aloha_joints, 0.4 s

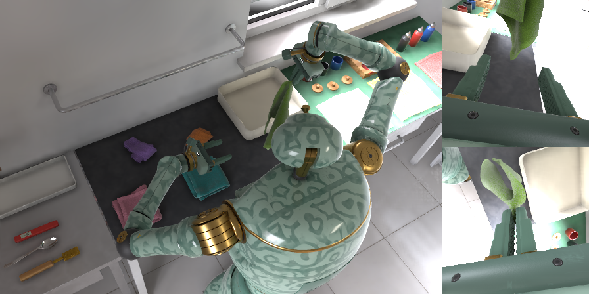R joints 121 56 -76 115 161 -133 26, 395 -239 443, 17 9 -98, 98 -4 17, 5. L joints 39 41 -55 109 132 -46 -61, 399 7 189, -1 -99 -16, -100 1 1, 61. Torso joints 348. Base. Camera -288 493 1451, 46 -32 -83, -49 -87 6
[0.678, 0.721, -0.966, 1.896, 2.312, -0.800, -1.064, 0.55, 2.116, 0.981, -1.321, 2.014, 2.815, -2.326, 0.453, 0.04, 0.348, 0.000, 0.000, 0.000]

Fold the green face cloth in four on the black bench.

[0.689, 0.673, -0.995, 1.906, 2.199, -0.688, -1.019, 0.52, 2.176, 0.952, -1.393, 2.015, 2.802, -2.304, 0.622, 0.06, 0.348, 0.000, 0.000, 0.000]
